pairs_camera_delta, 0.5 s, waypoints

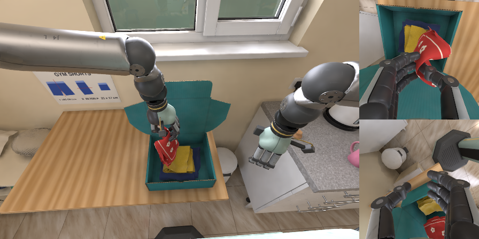R 282 125 521, 0 66 75, -44 68 -59, 31, tips 0 -25 145, 23 24 147, 0 24 146, -23 24 147. L -43 53 554, 15 65 75, -99 14 7, 2, tips 0 7 142, 23 -7 145, 0 -12 147, -23 -7 145. Base. Camera 714, 0 -66 -75

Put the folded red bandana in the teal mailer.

R: position x=-1 y=+0 z=+0 rotation rx=-0.2 ry=-0.1 rz=-0.5 grip=+1 thumb thumb_x=+0 thumb_y=+0 thumb_z=+0 index index_x=+0 index_y=+0 index_z=+0 middle middle_x=+0 middle_y=+0 middle_z=+0 ring ring_x=+0 ring_y=+0 ring_z=+0 | L: position x=-1 y=+0 z=+0 rotation rx=-0.1 ry=+0.4 rz=-0.4 grip=-2 thumb thumb_x=+0 thumb_y=-5 thumb_z=-2 index index_x=+0 index_y=+2 index_z=-1 middle middle_x=+0 middle_y=+6 middle_z=-2 ring ring_x=+0 ring_y=+1 ring_z=+0 | base forward=-2 left=-30 turn_left=+0.1
